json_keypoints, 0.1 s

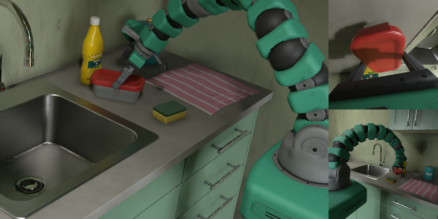R 722 -121 65, 45 25 -86, -46 89 1, 97. Camera -250 1167 797, 47 -76 -45, -81 -57 13
{"arm": {"points": [668.6, -150.6, 168.0, 749.7, -172.8, 64.3, 695.3, -69.1, 65.7]}}

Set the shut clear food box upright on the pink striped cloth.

{"arm": {"points": [668.2, -149.7, 184.2, 747.0, -167.9, 80.6, 697.0, -72.9, 81.6]}}
